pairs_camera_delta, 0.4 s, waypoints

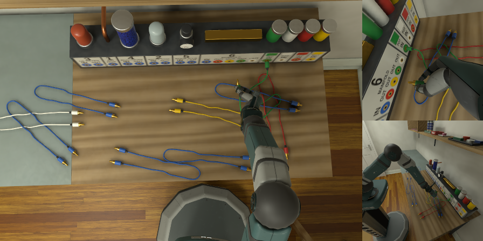R 216 -117 1218, -49 -62 61, 77 2 64, 3, tips 15 34 124, 16 58 124, 7 45 62. Base. Camera 1276, 1 -13 -99

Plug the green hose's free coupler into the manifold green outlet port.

position x=+18 y=-56 z=+40 rotation rx=-3.4 ry=-4.2 rz=+7.8 grip=-3 thumb thumb_x=+1 thumb_y=+20 thumb_z=-8 index index_x=+3 index_y=-19 index_z=-8 middle middle_x=+0 middle_y=+0 middle_z=+1 | base forward=+0 left=+0 turn_left=+0.0
